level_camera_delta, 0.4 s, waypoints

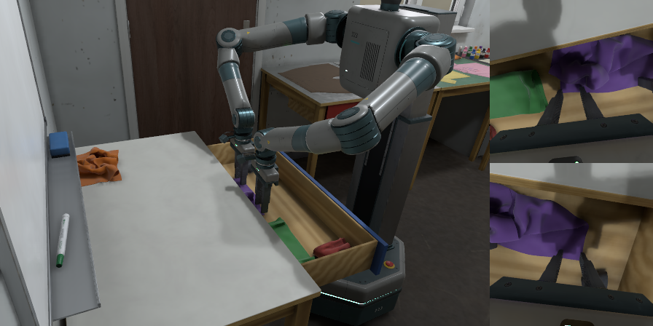R 22 799 1284, 0 100 0, -42 0 91, 42. L 98 789 1093, 0 100 0, -36 0 93, 42. Base. Camera 1469, 2 49 87, 100 -5 0

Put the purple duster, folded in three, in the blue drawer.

R500502500500506500500 L496512498500503500500
